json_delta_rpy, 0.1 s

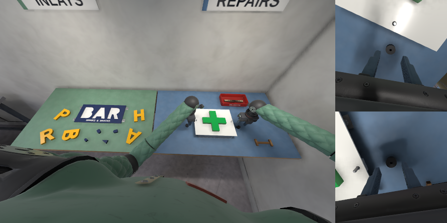R 693 -416 55, 0 0 -100, 17 -99 0, 46. L 623 -32 75, 1 -4 -100, -93 -36 1, 46. Base. Camera 133 10 858, 56 13 -82, 22 -98 0

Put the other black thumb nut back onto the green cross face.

{"left": {"position": {"x": 0.1, "y": 0.3, "z": -5.7}, "rotation": {"roll": 0.6, "pitch": 0.1, "yaw": 0.0}}}
